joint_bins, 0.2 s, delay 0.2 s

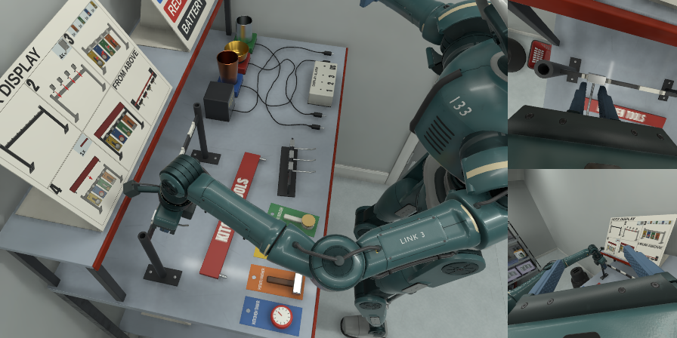R joints 83 50 -28 136 -105 63 42, 368 -78 570, 64 76 -7, 76 -64 0, 110. L joints 80 29 -70 57 -112 81 22, 668 252 183, 30 -2 -95, -6 -100 0, 22. Torso joints 475. Base. Camera 419 626 954, 9 -57 -81, -99 -16 0

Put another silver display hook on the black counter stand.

128 128 128 128 128 128 128 255 129 135 129 148 129 135 139 51 128 128 128 128
